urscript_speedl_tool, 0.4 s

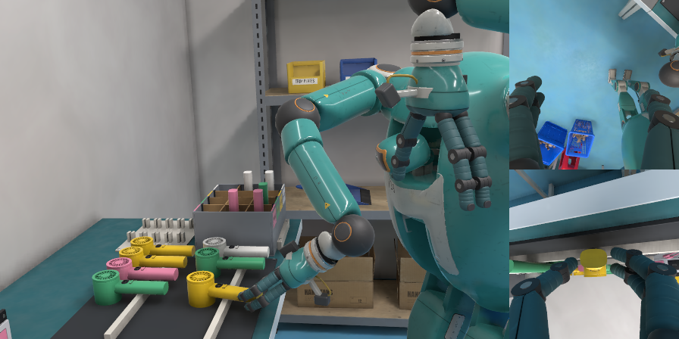R -25 460 938, -75 57 32, -39 0 -92, 42, tips 0 -30 146, 12 29 147, -12 29 147. L 217 181 655, 0 100 0, -34 0 94, 126, tips 0 75 145, 12 -74 147, -12 -74 147. Base. Camera 497, -1 23 97, 100 5 0

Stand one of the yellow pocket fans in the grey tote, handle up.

speedl(in_tool([0.002, 0.002, 0.003, 0.00, 0.00, 0.00]), a=5) # right
rq_move(234) # right
set_thumb([0.000, 0.034, 0.000]) # right
set_index([0.000, -0.036, 0.000]) # right
set_middle([0.000, -0.035, 0.000]) # right
speedl(in_tool([0.000, 0.000, 0.000, 0.00, 0.00, 0.00]), a=5) # left
rq_move(0) # left
set_thumb([0.000, 0.000, 0.000]) # left
set_index([0.000, 0.000, 0.000]) # left
set_middle([0.000, 0.000, 0.000]) # left
set_base([0.000, 0.000, 0.000])
